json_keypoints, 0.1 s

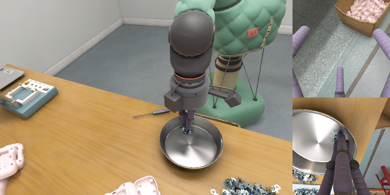R 603 -619 786, 2 -2 -100, -99 13 -2, 2. L 600 49 855, 6 -79 -62, -98 -17 13, 102. Camera 868 -761 1171, -72 12 -68, 29 95 -14
{"right": {"points": [600.1, -616.6, 905.6, 613.5, -620.4, 785.8, 591.5, -617.4, 785.4]}, "left": {"points": [592.4, 143.4, 929.3, 539.9, 38.6, 863.0, 659.1, 59.7, 847.7]}}

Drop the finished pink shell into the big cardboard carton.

{"right": {"points": [600.1, -616.5, 905.9, 612.5, -620.3, 786.1, 592.6, -617.6, 785.7]}, "left": {"points": [592.3, 143.6, 929.2, 540.0, 38.8, 862.9, 659.2, 59.8, 847.8]}}
